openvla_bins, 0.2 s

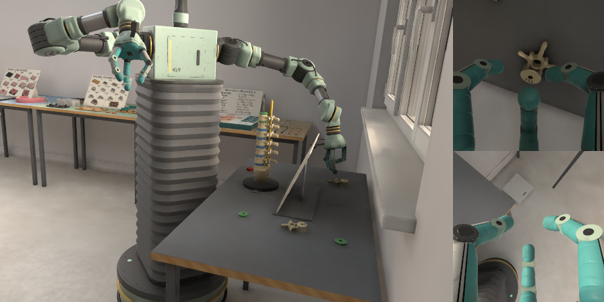R -270 -196 1049, 9 93 -35, -99 13 9, 44, tips 0 -30 147, 26 15 147, -26 15 147. L 475 78 1613, 13 99 2, -47 5 88, 48, tips 0 32 139, 38 -22 147, 18 11 95. Base. Camera 523, 5 -97 -25

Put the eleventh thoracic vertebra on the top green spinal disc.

128 128 128 128 128 128 79 128 128 128 128 128 128 128 128 128 139 138 129 128 128 128 86 128 128 128 128 128 128 128 128 128 128 128 128
